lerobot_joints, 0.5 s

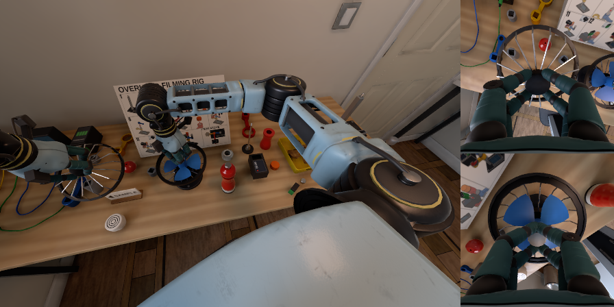R joints 83 24 -85 95 -96 93 46, 461 -43 946, 0 0 -100, -91 -42 0, 0, tips 20 -4 131, 19 4 131, -19 5 130, -19 -4 130. L joints 84 56 -72 118 -105 90 -36, 497 197 1037, 37 -3 -93, -9 -100 0, 13, tips 20 14 129, 19 -15 130, -19 -16 130, -19 16 130. Torso joints 696. Base. Head -31 54. Camera 117 -37 1386, 49 -30 -81, -52 -85 0
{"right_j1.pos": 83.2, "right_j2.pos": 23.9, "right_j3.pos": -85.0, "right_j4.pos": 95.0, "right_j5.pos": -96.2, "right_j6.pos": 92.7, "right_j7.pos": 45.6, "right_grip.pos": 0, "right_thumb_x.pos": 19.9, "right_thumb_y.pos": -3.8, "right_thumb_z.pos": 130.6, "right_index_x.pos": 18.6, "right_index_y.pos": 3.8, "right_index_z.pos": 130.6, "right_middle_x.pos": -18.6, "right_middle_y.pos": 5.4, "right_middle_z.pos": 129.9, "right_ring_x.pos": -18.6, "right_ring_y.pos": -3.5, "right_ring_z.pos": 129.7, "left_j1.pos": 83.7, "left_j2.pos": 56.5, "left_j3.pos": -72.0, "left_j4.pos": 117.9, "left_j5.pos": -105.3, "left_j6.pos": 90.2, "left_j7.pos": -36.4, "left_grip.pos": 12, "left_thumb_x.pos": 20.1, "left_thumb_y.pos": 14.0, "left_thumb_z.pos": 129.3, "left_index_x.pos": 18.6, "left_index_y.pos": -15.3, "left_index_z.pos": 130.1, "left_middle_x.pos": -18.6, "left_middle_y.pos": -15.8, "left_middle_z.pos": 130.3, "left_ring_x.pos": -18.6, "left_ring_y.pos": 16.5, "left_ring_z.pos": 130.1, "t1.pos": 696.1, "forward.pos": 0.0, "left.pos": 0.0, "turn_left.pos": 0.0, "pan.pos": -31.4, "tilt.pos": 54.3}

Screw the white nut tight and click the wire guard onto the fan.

{"right_j1.pos": 80.9, "right_j2.pos": 23.4, "right_j3.pos": -82.2, "right_j4.pos": 94.7, "right_j5.pos": -98.1, "right_j6.pos": 94.9, "right_j7.pos": 125.0, "right_grip.pos": 0, "right_thumb_x.pos": 19.0, "right_thumb_y.pos": 5.0, "right_thumb_z.pos": 126.5, "right_index_x.pos": 18.6, "right_index_y.pos": -10.2, "right_index_z.pos": 123.2, "right_middle_x.pos": -18.6, "right_middle_y.pos": -6.5, "right_middle_z.pos": 123.9, "right_ring_x.pos": -18.6, "right_ring_y.pos": 8.1, "right_ring_z.pos": 123.7, "left_j1.pos": 83.7, "left_j2.pos": 56.5, "left_j3.pos": -72.0, "left_j4.pos": 118.0, "left_j5.pos": -105.3, "left_j6.pos": 90.2, "left_j7.pos": -36.3, "left_grip.pos": 0, "left_thumb_x.pos": 18.1, "left_thumb_y.pos": -7.4, "left_thumb_z.pos": 118.8, "left_index_x.pos": 18.6, "left_index_y.pos": 18.5, "left_index_z.pos": 109.1, "left_middle_x.pos": -18.6, "left_middle_y.pos": 19.1, "left_middle_z.pos": 108.4, "left_ring_x.pos": -18.6, "left_ring_y.pos": -18.4, "left_ring_z.pos": 109.2, "t1.pos": 696.2, "forward.pos": 0.0, "left.pos": -0.2, "turn_left.pos": 0.0, "pan.pos": -31.4, "tilt.pos": 54.3}
